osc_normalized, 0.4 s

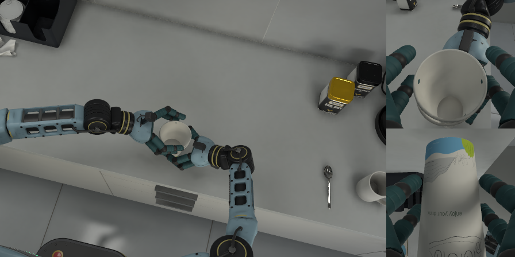R 512 -286 105, 16 86 -48, -98 18 0, 58, tips 19 -37 131, 19 37 131, -19 37 131, -19 -37 131. L 510 -290 216, 18 -89 -42, -98 -18 -4, 71, tips 19 43 131, 19 -43 131, -19 -44 131, -19 44 131. Camera 135 -344 1283, 35 1 -94, 22 -97 7

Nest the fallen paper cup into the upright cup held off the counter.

[0.000, 0.000, 0.000, 0.000, 0.000, 0.000, -0.04, 0.000, 0.000, 0.000, 0.000, 0.000, 0.000, 0.000, 0.000, 0.000, 0.000, 0.000, 0.000, 0.000, 0.000, 0.000, 0.000, 0.000, 0.000, -0.23, 0.000, -0.008, 0.000, 0.000, 0.008, 0.000, 0.000, -0.013, 0.003, 0.000, 0.012, 0.003]
